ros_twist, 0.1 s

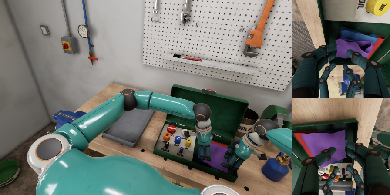R 387 -337 78, 8 23 -97, -99 11 -6, 26, tips 0 -22 146, 12 21 146, -12 21 147. L 395 -252 84, 4 -34 -94, 100 -6 7, 26, tips 0 22 145, 12 -21 147, -12 -21 146. Base. Camera -124 -93 665, 80 22 -55, 30 -95 5

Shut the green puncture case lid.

right_twist: {linear: {x: -0.015, y: -0.010, z: 0.072}, angular: {x: -0.07, y: -0.06, z: -0.07}}
right_gripper: {position: 0.026}
right_thumb: {thumb_x: 0.000, thumb_y: 0.000, thumb_z: 0.000}
right_index: {index_x: 0.000, index_y: 0.000, index_z: 0.000}
right_middle: {middle_x: 0.000, middle_y: 0.000, middle_z: 0.000}
left_twist: {linear: {x: -0.002, y: 0.017, z: 0.050}, angular: {x: 0.00, y: 0.00, z: 0.00}}
left_gripper: {position: 0.026}
left_thumb: {thumb_x: 0.000, thumb_y: 0.000, thumb_z: 0.000}
left_index: {index_x: 0.000, index_y: 0.000, index_z: 0.000}
left_middle: {middle_x: 0.000, middle_y: 0.000, middle_z: 0.000}
cmd_vel: {linear: {x: 0.000, y: 0.000}, angular: {z: 0.00}}
